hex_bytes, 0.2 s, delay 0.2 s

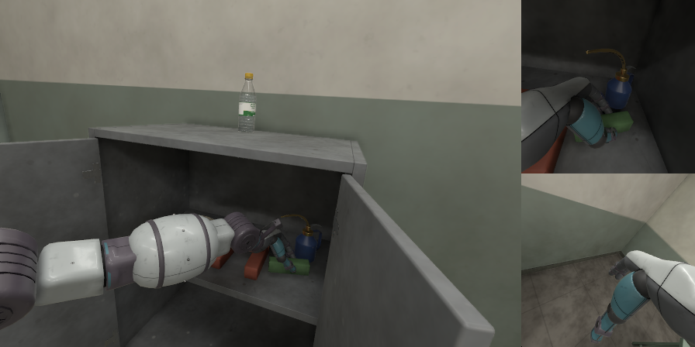R 370 -222 18, 0 100 0, 97 0 25, 119, tips 21 -14 152, 30 130 154, 6 130 155. L 131 470 665, 64 77 -4, -6 1 -100, 29, tips 23 -33 153, 29 -82 154, 6 -82 154. Camera 986, 2 26 97, 100 -7 0

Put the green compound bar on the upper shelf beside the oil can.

8018008008008008000008008008008008008008008008007FF7FE7F0800800800DD17E694185A8017268407FF799826
